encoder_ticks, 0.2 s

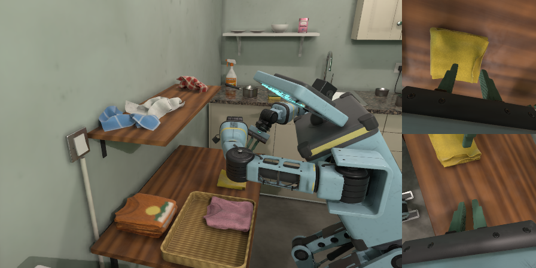R joints 89 88 -56 140 87 -51 -35, 420 -262 878, 42 49 -77, 91 -17 39, 14. L joints 122 -2 -83 82 88 -97 84, 476 -92 870, 0 -1 -100, 0 -100 1, 44. Torso joints 308. Base. Camera 321 1062 1491, 24 -90 -37, -97 -26 -1
3065,3054,1406,3640,3043,1472,1655,14,3442,2023,1109,2976,3049,948,3000,44,308,0,0,2048

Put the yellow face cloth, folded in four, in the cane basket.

3065,3054,1406,3640,3043,1471,1655,14,3437,2094,1113,3053,3060,971,3010,44,308,0,0,2048
